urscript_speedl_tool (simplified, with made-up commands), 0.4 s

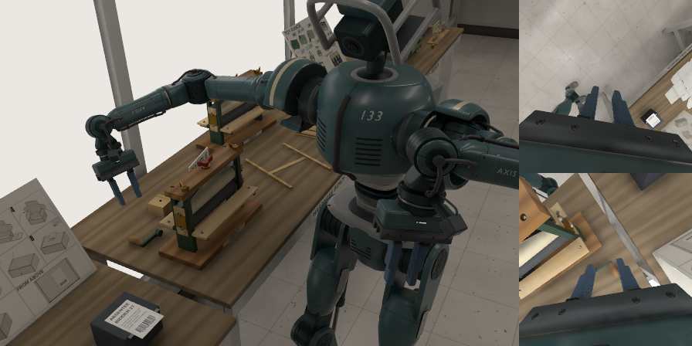R -400 802 1246, 29 92 -25, -78 7 -62, 40. L 191 591 653, -17 97 -17, -98 -18 -6, 25. Base. Camera 986, -3 51 86, 100 5 0

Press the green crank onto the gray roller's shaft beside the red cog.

right: speedl(in_tool([-0.152, 0.009, 0.196, 0.12, 0.05, -0.60]), a=5)
right: rq_move(163)
left: speedl(in_tool([0.000, 0.000, 0.000, 0.00, 0.00, 0.00]), a=5)
left: rq_move(196)
set_base([0.000, 0.000, 0.000])
